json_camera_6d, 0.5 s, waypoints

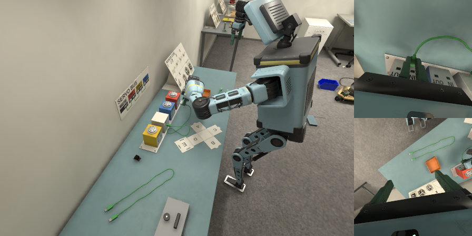R 413 -547 1268, 0 72 69, -61 54 -57, 110. L 56 -111 1354, -25 65 72, -29 65 -70, 14. Base. Camera 914, 0 -73 -69
{"right": {"position": [0.413, -0.547, 1.268], "rotation": [0.789, 0.425, -0.444, -0.614, 0.542, -0.573], "gripper": 0.110}, "left": {"position": [0.056, -0.111, 1.354], "rotation": [0.923, 0.383, -0.031, -0.294, 0.654, -0.697], "gripper": 0.014}, "base": [0.000, 0.000, 0.000]}

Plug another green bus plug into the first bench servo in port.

{"right": {"position": [0.413, -0.548, 1.268], "rotation": [0.789, 0.425, -0.444, -0.614, 0.542, -0.573], "gripper": 0.110}, "left": {"position": [0.038, -0.108, 1.350], "rotation": [0.923, 0.384, -0.036, -0.302, 0.661, -0.687], "gripper": 0.000}, "base": [0.000, 0.000, 0.000]}
